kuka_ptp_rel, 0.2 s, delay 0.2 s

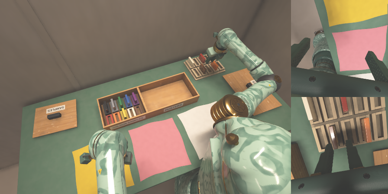R joints 118 147 -83 107 115 -118 61, 63 -688 124, 10 -22 -97, -91 -42 0, 26. L joints 134 4 -102 81 156 -105 106, 474 -32 256, 0 0 -100, 0 -100 0, 110. Torso joints 245. Base. Camera 356 78 870, 8 -54 -84, -99 -9 -4

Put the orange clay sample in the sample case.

R: PTP_REL {A1 2.38, A2 -0.10, A3 0.02, A4 -4.50, A5 -2.69, A6 0.36, A7 -5.19}
L: PTP_REL {A1 0.28, A2 -0.09, A3 0.06, A4 -0.20, A5 0.31, A6 -0.26, A7 0.05}
SET_torso({t1 -1.9})
